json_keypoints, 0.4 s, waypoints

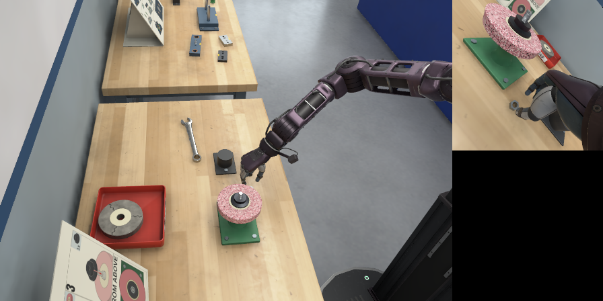R 488 -361 47, 0 1 -100, 100 2 0, 18, tips 13 18 105, 12 61 105, 5 37 62, -8 34 55, -18 33 50. Base. Camera 861 316 940, -27 -65 -71, -94 34 5
{"arm": {"points": [487.9, -362.2, 167.2, 468.8, -361.2, 47.2, 507.1, -360.4, 47.2], "thumb": [12.7, 17.8, 104.8], "index": [12.4, 60.8, 105.4], "middle": [5.2, 36.5, 62.3], "ring": [-7.9, 33.9, 55.2], "little": [-18.1, 32.7, 50.1]}, "base": [0.0, 0.0, 0.000]}

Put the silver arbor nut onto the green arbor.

{"arm": {"points": [487.2, -358.8, 132.1, 468.6, -360.2, 12.1, 506.3, -357.6, 12.2], "thumb": [12.9, 17.9, 104.8], "index": [12.2, 60.8, 105.4], "middle": [5.3, 36.6, 62.2], "ring": [-8.4, 33.8, 55.2], "little": [-17.8, 32.7, 49.8]}, "base": [0.2, 0.1, 0.000]}
